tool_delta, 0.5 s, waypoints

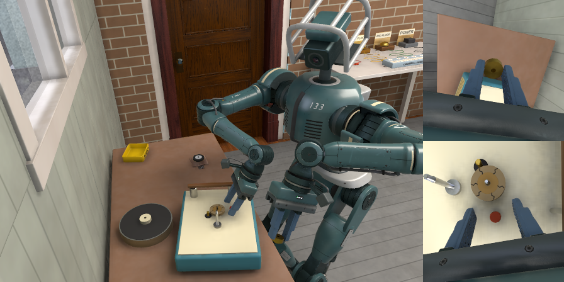R 19 722 827, -48 87 -8, -15 1 99, 54. L 128 588 565, -34 89 -30, -90 -40 -17, 27. Base. Camera 818, -3 50 87, 100 6 0

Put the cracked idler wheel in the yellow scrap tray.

R543500521500500500505 L500500500500500500473 B500500500
